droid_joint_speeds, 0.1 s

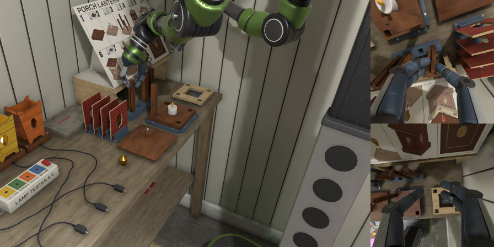R joints 16 8 94 47 -97 64, 583 -259 229, 42 6 -91, 14 -99 0, 32, tips 0 -25 145, 12 24 147, -12 24 147. L joints -33 34 44 -40 -87 -62, 609 -31 148, 15 -4 -99, 25 97 0, 11, tips 0 14 146, 12 -12 147, -12 -16 147. Torso joints 843. Base. Camera -115 742 668, 44 -71 -55, -83 -56 6

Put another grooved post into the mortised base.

[0.00, 0.00, 0.00, 0.00, 0.00, 0.00, 0.75, 0.000, 0.000, 0.000, 0.000, 0.000, 0.000, 0.000, 0.000, 0.000, 0.00, 0.00, 0.00, 0.00, 0.00, 0.00, 0.92, 0.000, 0.000, 0.000, 0.000, 0.014, 0.000, 0.000, 0.000, 0.000, 0.000, 0.000, 0.000, 0.00]
